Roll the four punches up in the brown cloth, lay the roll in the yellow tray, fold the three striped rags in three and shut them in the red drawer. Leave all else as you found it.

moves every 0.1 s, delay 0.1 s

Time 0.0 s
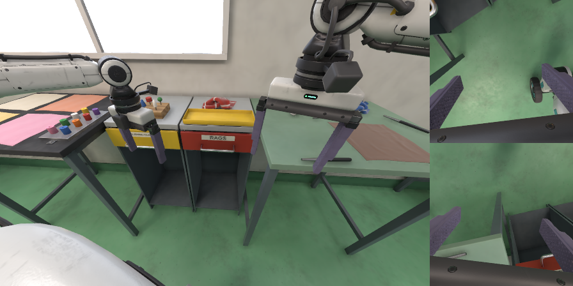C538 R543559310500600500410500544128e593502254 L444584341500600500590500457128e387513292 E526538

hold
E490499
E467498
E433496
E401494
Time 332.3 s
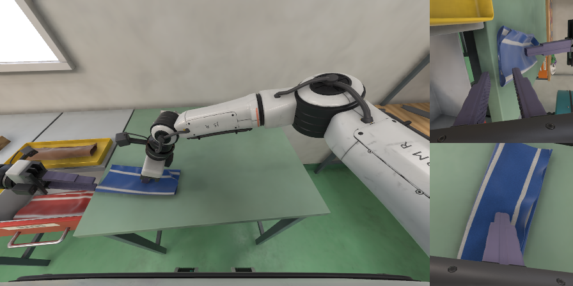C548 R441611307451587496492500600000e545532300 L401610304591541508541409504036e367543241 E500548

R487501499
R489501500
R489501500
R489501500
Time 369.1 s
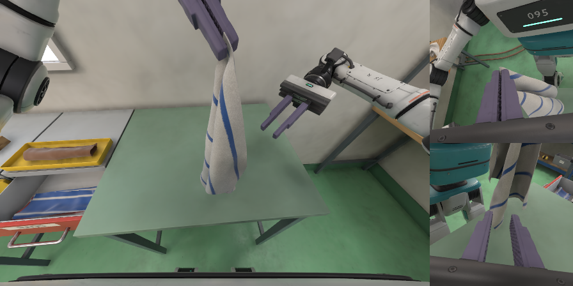C548 R539564319430541441434495575029e608540287 L507509294552564444415543470002e428518299 E500548

hold
hold
hold
hold
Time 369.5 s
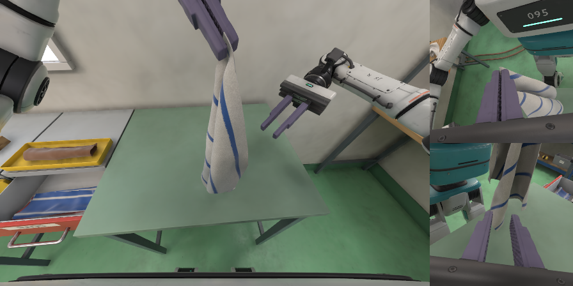C548 R539564319430541441434495575029e608540287 L507509294552564444415543470002e428518299 E500548

hold
hold
hold
hold
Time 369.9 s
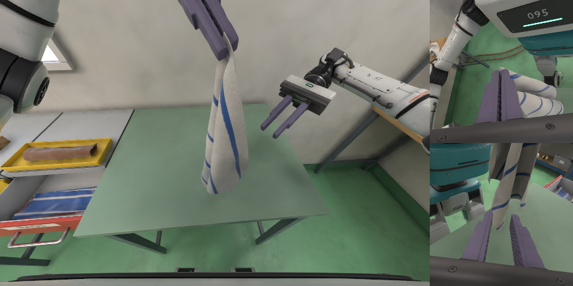C548 R539564319430541441434495575029e608540287 L507509294552564444415543470002e428518299 E500548

hold
hold
hold
hold
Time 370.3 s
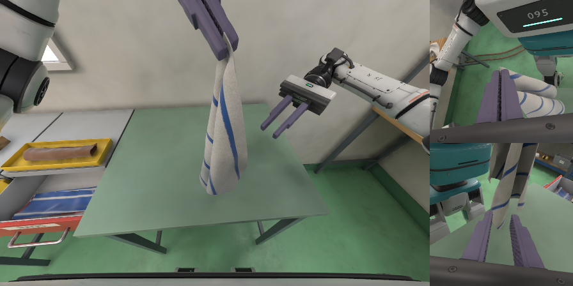C548 R539564319430541441434495575029e608540287 L507509294552564444415543470002e428518299 E500548

hold
hold
hold
R495498492497496502500
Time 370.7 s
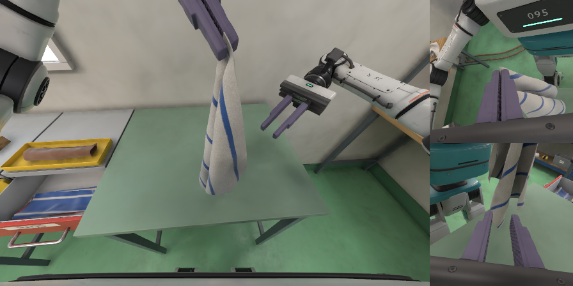C548 R539564319430541441434495575029e608540287 L507509294552564444415543470002e428518299 E500548

R490496484494493504500
R488496481493492504500e493503505
R488496480493492504497
R487497480493493504500
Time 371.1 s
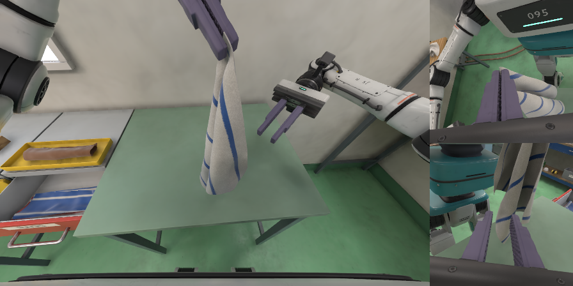C548 R534563311435531430426498567029e606542289 L507509294552564444415543470002e428518299 E500548

R487498479494493504500
R486498479495494503496
R486499479496496502497
R486500479
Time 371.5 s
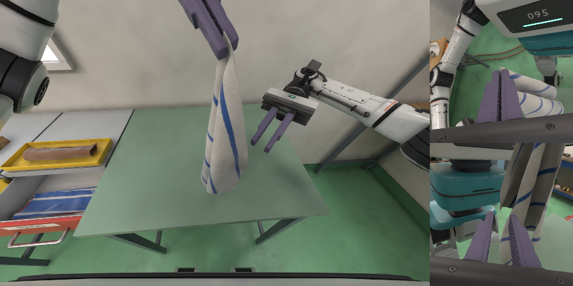C548 R528562302441522422420500561024e605545289 L507509294552564444415543470002e428518299 E500548

R486501480499499501500
R486502481
R486504482
R487505483
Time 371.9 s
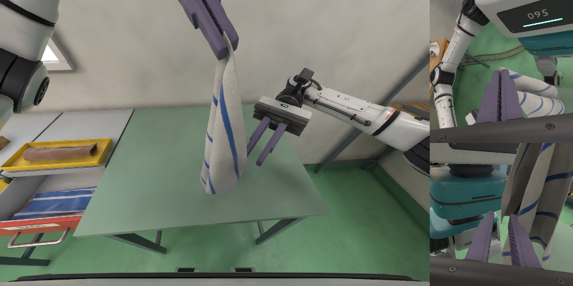C548 R521563293442521422420500560024e607547287 L507509294552564444415543470002e428518299 E500548

R489506485
R493504492e503499498
R498501498
hold
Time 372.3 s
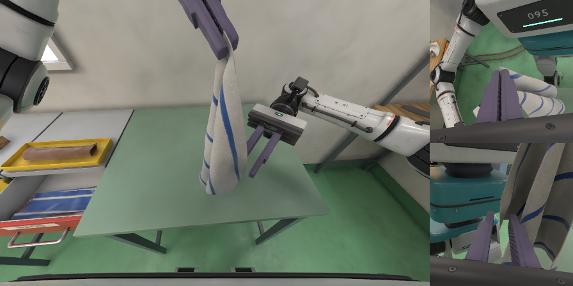C548 R518564289441521422420500560024e608547286 L507509294552564444415543470002e428518299 E500548

hold
hold
hold
hold
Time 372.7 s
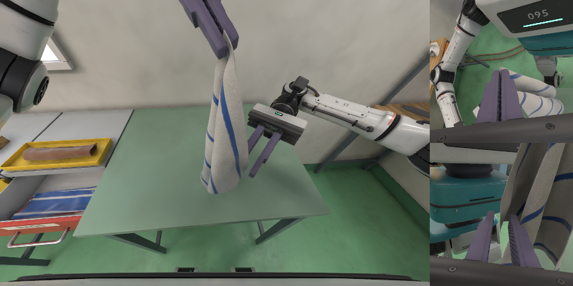C548 R518564289441521422420500560024e608547286 L507509294552564444415543470002e428518299 E500548

hold
R500500500500500500492
hold
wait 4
R500500499500500500494
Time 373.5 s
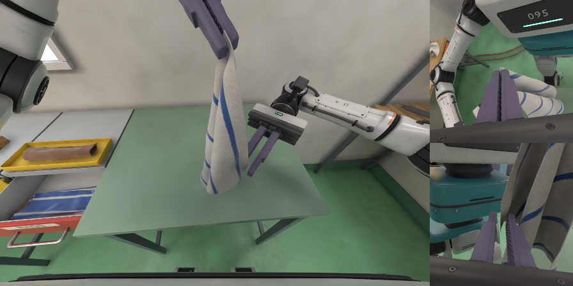C548 R518564289441521422420500560016e608547286 L507509294552564444415543470002e428518299 E500548

hold
R500501500500500500497
R500501500
hold
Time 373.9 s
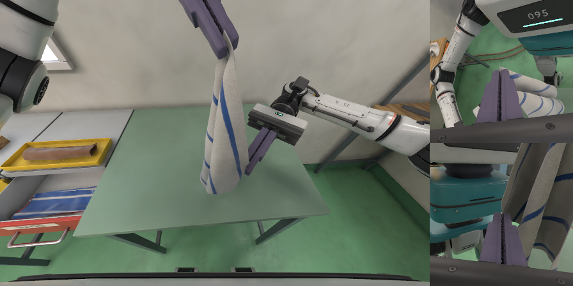C548 R518564289441521422420500560003e608547286 L507509294552564444415543470002e428518299 E500548

hold
R500500499500500500495
hold
hold
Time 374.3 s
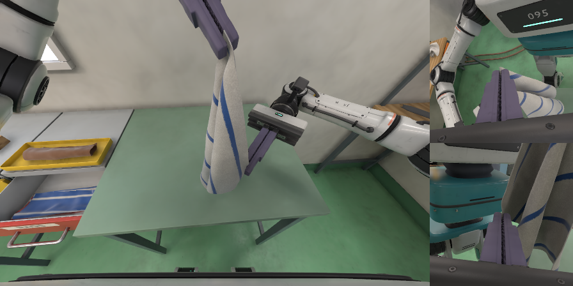C548 R518564288441521422420500560002e608547286 L507509294552564444415543470002e428518299 E500548

hold
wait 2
R497497501502503498500 L491500500499497500500
R495493501504505496500 L481499499498493499500e474506495
R493491501505506494500 L475499499498491499500e467508492
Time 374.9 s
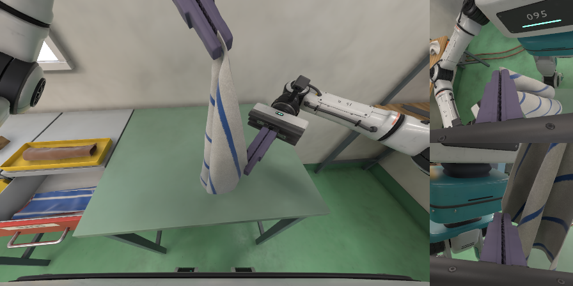C548 R517563289439525425422500563002e610545285 L503509293556563446417543465002e422519297 E500548

R493491502505507494500 L475499500497491499500e470508492
R494491503505507495500 L476500500497491499500e470509490
R494491503505507494500 L475501500497491499500
R493491502505508494500 L473502499496491499500
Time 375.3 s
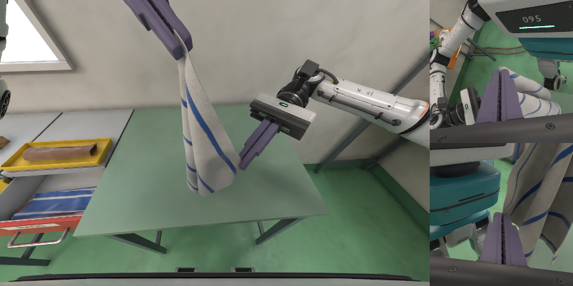C548 R514559290435536434429502571002e613540284 L491509293564560452424542451002e408523293 E500548

R493490502505508494500 L473502499496490499500
R493489503505508494500 L474503500497489499500
R492489503506508493500 L473503499497489499500
R492489503506508493500 L473505499496489499500e470508477
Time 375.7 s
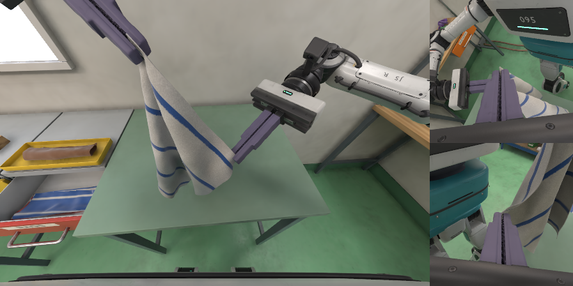C548 R511554291432548445439502579002e616533282 L480510293573556460434541437002e395529285 E500548

R492489503506509493500 L474506499496489499500e470508474
R492489503506509493500 L475506499496489499500
R492489502506508493500 L475507499496489499500
R492489502506508493500 L475508499496489499500
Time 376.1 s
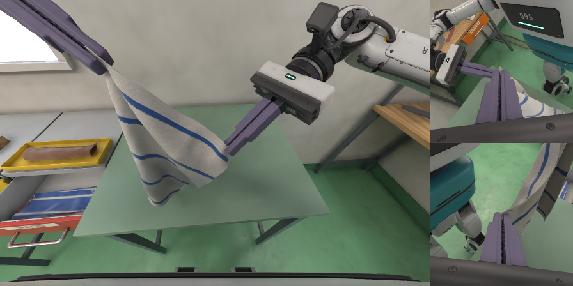C548 R507550292431561460450501586002e616525281 L468513293580552471447538424002e382533273 E500548

R492489503507509493500 L476508499496489500500
R492489503507509493500 L477508499497488500500
R492489503506509492500 L478509499497488499500
R492489503506508492500 L478510499496489499500
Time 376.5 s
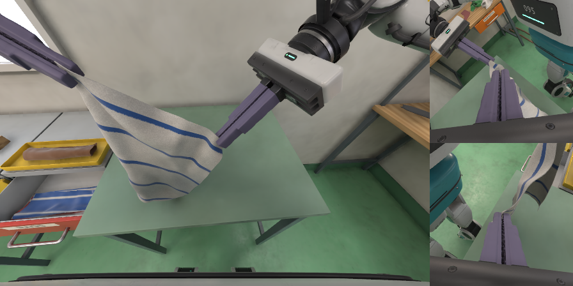C548 R504545293435572475462497592002e614516280 L458517292585550483463534414002e373536258 E500548

R492489502506508493500 L479511500496489499500
R493489502506508493500 L482511500496489499500
R493489502506508493500e489473497 L483511499497489499500
R492489503506508494500 L483511499497490500500
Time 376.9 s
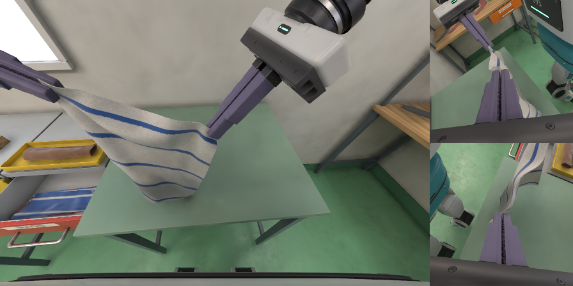C548 R500540294441580490473492596002e610505280 L449522292588548495479530407002e367534240 E500548

R492489503506508494500 L484511499497490500500
R493490503506508494500 L487511500497490499500
R494491502506507494500 L488511499497490499500
R494491502505507494500 L489511499497490499500
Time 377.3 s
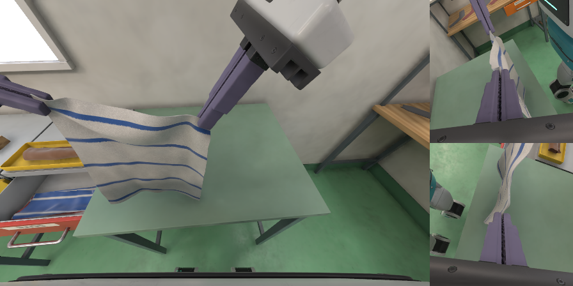C548 R497535295449586504483485597002e604494278 L443527292588547507494525403002e365527222 E500548

R494491502505507494500 L490511499497491499500
R494492502505506495500 L491510499497492499500
R495493502505505496500 L492509500498492500500
R497496501503503497500 L495505500499495500500
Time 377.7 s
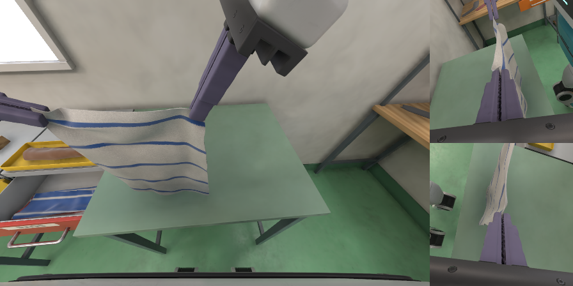C548 R495532296457589515491479597002e597486276 L439531292587546517507521403002e367521209 E500548

hold
R500500501
hold
hold
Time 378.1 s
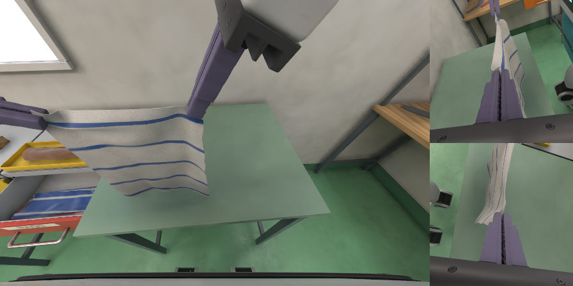C548 R494532296458589516491478597002e596485276 L439531291587546518509521403002e367521208 E500548

hold
hold
hold
hold
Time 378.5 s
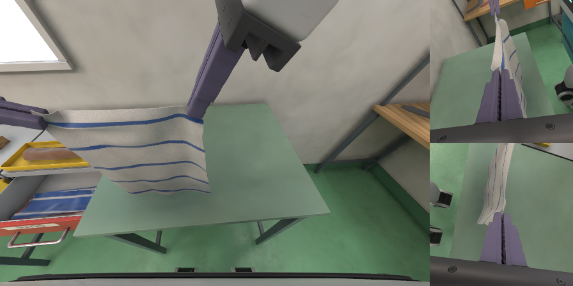C548 R494532296458589516491478597002e596485276 L439531291587546518509521403002e368521208 E500548

hold
hold
hold
hold
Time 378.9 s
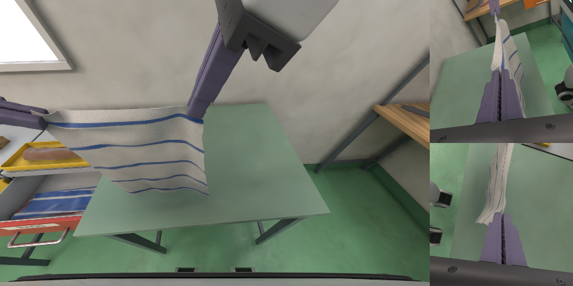C548 R494532296458589516491478597002e596485276 L439531291587546518509521403002e368521208 E500548

hold
hold
hold
hold
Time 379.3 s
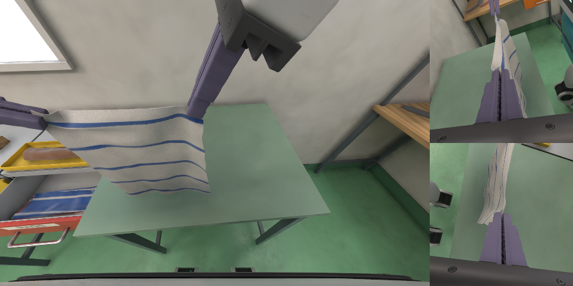C548 R494532296458589516491478597002e596485276 L439531291587546517509521403002e368521208 E500548

hold
hold
hold
hold
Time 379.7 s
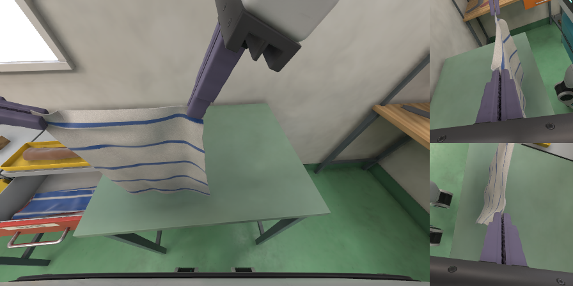C548 R494532296458589516491478597002e596485276 L439531291587546517509521403002e368521208 E500548

hold
hold
hold
hold
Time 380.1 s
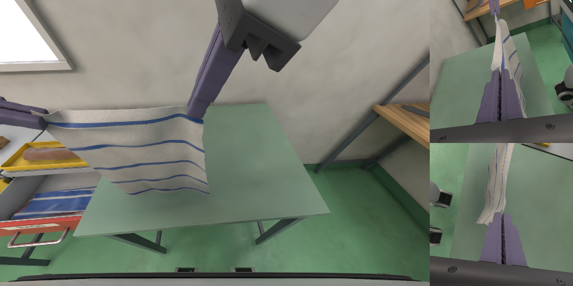C548 R494532296458589516491478597002e596485276 L439531291587546517509521403002e368521208 E500548

hold
hold
hold
hold
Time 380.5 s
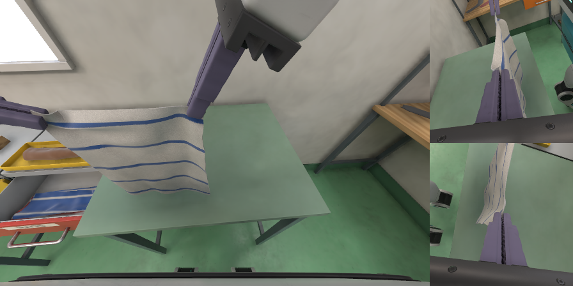C548 R494532296458589516491478597002e596485276 L439531291587546518509521403002e368521208 E500548

hold
hold
hold
hold
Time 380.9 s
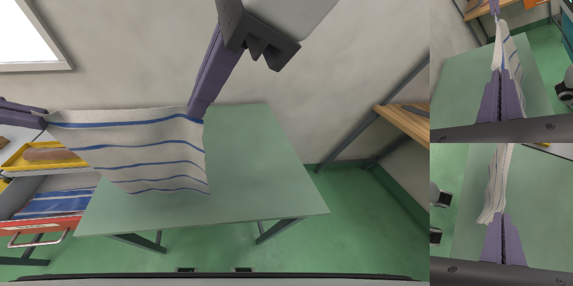C548 R494532296458589516491478597002e596485276 L439531291587546518509521403002e368521208 E500548

hold
hold
R500509502 L500509502
R500518505499500500500 L500518505
R499520509 L500520509499500500500
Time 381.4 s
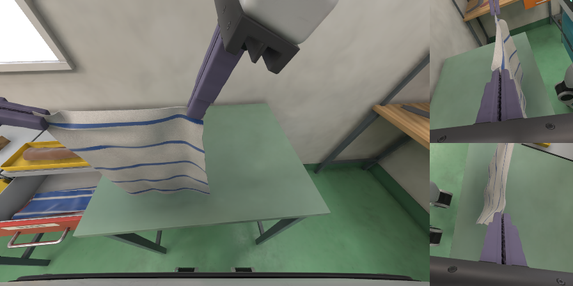C548 R494534297458589516491479597002e596487278 L439534292587546518509521403002e367521209 E500548

R499518512499500500500 L499518512
R499517515498500500500 L498518515498500500500
R498516517498501500500e497507508 L498517517497500500500
R498517519497501500500e495507508 L499517519497500500500
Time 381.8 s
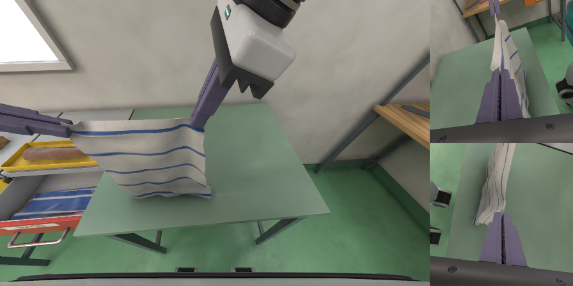C548 R494542303458590513491482598002e595491281 L438542298587546516508518402002e366524215 E500548

R499517519497500500500 L499517518497500500500
R499518519497500500500 L498518518497499500500
R498518519498500500500 L498518519497499500500
R498518519498500500500 L498518519497500500500
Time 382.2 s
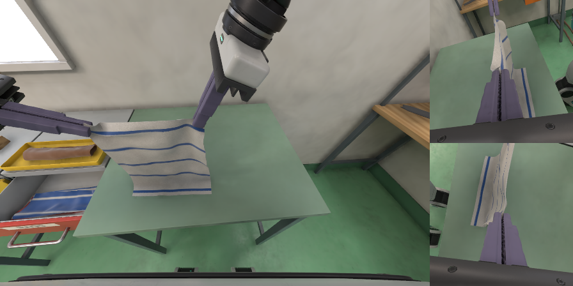C548 R493550311458590509491486599002e593496286 L438550306588546514509514401002e365529225 E500548

R499518519498500500500 L498519519498500500500
R499518520498501500500 L499519520498499500500
R498519519498501500500 L499519520
R498519519 L498519519499500501500
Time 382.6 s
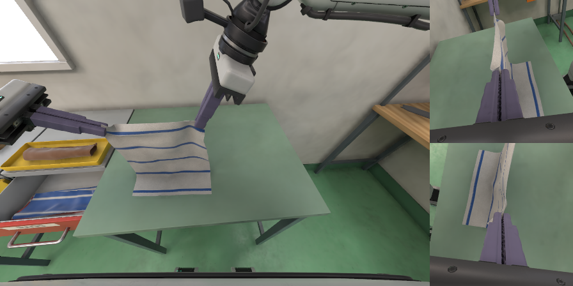C548 R492558320458591506492490599002e590502290 L437558315588546512509510401002e366536234 E500548

R498518520500500500500 L498519519499500500500
R499518520 L499518519
R499519519 L498519519
R499519519500500500500 L498519519
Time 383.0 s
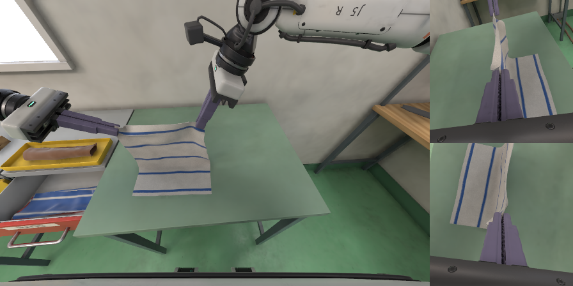C548 R492567328459591505491491599002e587507294 L436567323588546511508509401002e368542242 E500548

R498518518 L498519519
R498518518 L499518518e506508516
R498518518e491508505 L499518517
R499518517 L498517518500499501500
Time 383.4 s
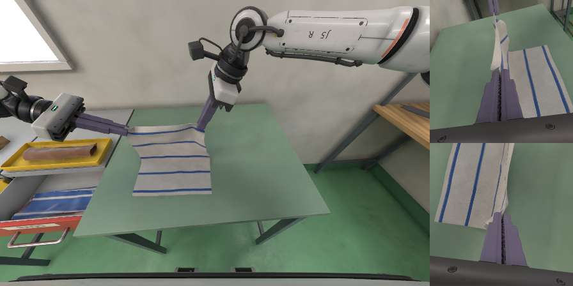C548 R491575336459591504491491599002e583512296 L436575331588546511508509401002e371547250 E500548

R499516517 L498517517
R499516517 L499517516
R498516516 L499516516500500500500
R498516515 L499516515
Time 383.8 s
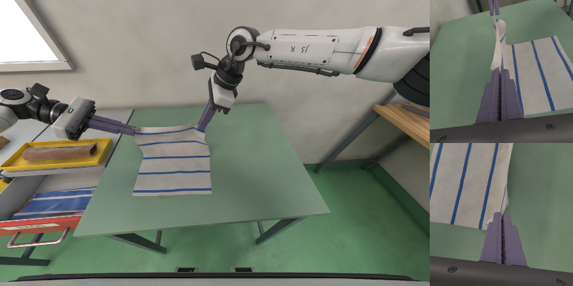C548 R490582344459591504491491599002e579517299 L435583339588547511508508401002e375551257 E500548

R499514513 L499514514
R500508508 L499508508
hold
hold
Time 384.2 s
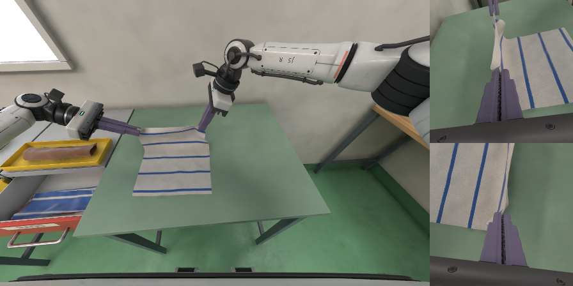C548 R490587348459591505491491599002e577520300 L435587343588546511508508401002e377553260 E500548

R500499500 L500500500
hold
hold
hold
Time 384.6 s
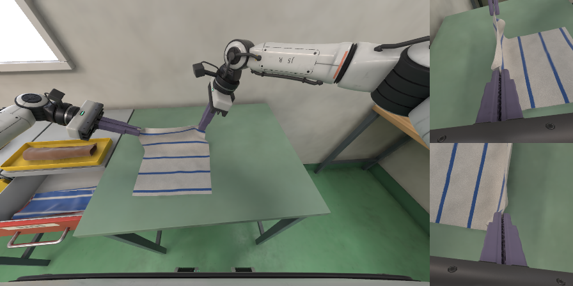C548 R490587348459591505491491599002e577520300 L435587343588547512509509401002e377553260 E500548

hold
hold
hold
R501506503502500500500 L499504505502500502500
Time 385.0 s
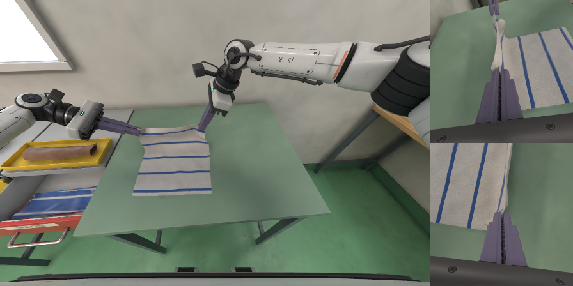C548 R490587348459591505491491599002e577520300 L435587343588547512509509401002e377553260 E500548

R502511506505500500500 L498509509503500504500
R503513506506500500500 L498511508504499504500
R503511504506501501500 L499511506505499504500
R503510500507501501500 L498510503505499504500
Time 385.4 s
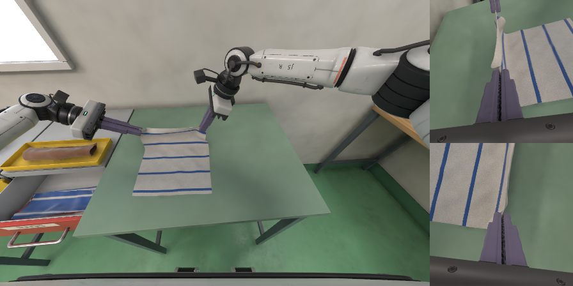C548 R490591350459590511491484598002e580521299 L434591346585550515509514401002e378554261 E500548

R502509496507500500500 L500509500506500504500
R502507493507500500500 L499509497506499503500
R502506491508500500500 L499508495506499503500
R502507489508500500500 L500507493507499503500
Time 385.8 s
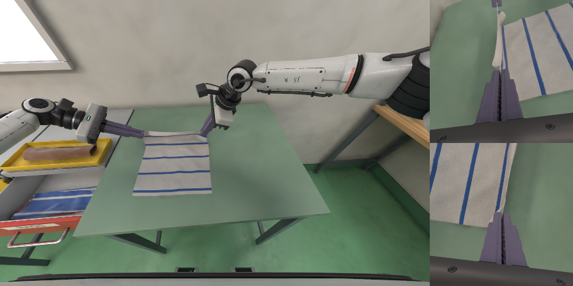C548 R491595348458588521492473596002e584519298 L434595346582553520509523403002e376554257 E500548

R502508489507500499500 L500507492507499503500
R502508489507500499500 L500508491507500502500
R502508488508501500500e503490497 L500508491507500502500
R503509486508501500500 L501508490507499503500
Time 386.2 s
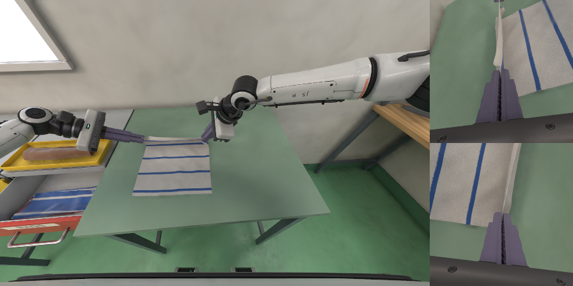C548 R492599344459585532492462592002e587516296 L434599342580554526508534406002e372553249 E500548

R503509485507500500500 L501507489507499503500
R502509486506500500500 L500508488506500502500
R502510486506500500500 L500508488506500502500
R502510485505500500500 L500509487506499502500
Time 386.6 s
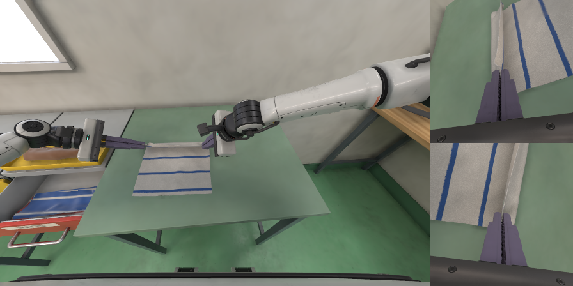C548 R493603337458581541492452587002e588518296 L435602338578554533507543410002e369551242 E500548

R502510485504501500500 L501509487505499501500
R501510486504501500500 L501509487504499501500
R501510487503500500500e501510501 L500509487504500501500
R501506491e501504500 L500506491502500501500
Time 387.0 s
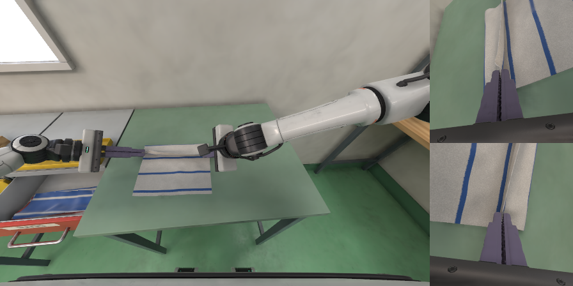C548 R493607331458578546493446584002e590523297 L435606332576553538508550414002e367547236 E500548

Re500501500 Le499495499
hold
R500500501501500500500
hold
